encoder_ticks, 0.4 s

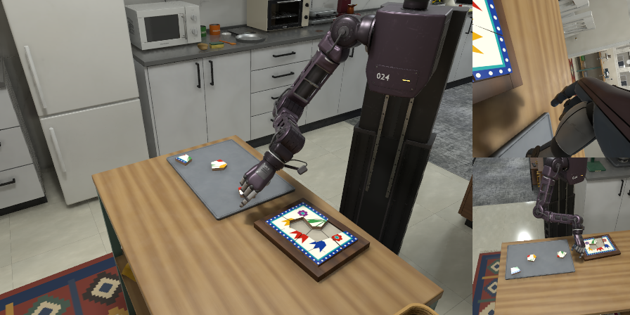R joints 9 31 -26 108 -8 -78 23, 466 -245 66, 1 -47 -88, 100 1 1, 44, tips 13 0 104, 13 78 105, 6 37 62, -9 33 56, -18 33 50. Torso joints 776. Base. Camera 1174 198 683, -71 -49 -50, -56 83 -2
2147,2403,1751,3272,1960,1159,2304,44,13,0,104,13,78,105,6,37,62,-9,33,56,-18,33,50,776,0,0,2048

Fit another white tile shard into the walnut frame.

2051,2220,2113,3246,1810,1142,2183,44,13,1,105,13,78,105,6,37,62,-9,33,56,-17,33,49,776,0,0,2048
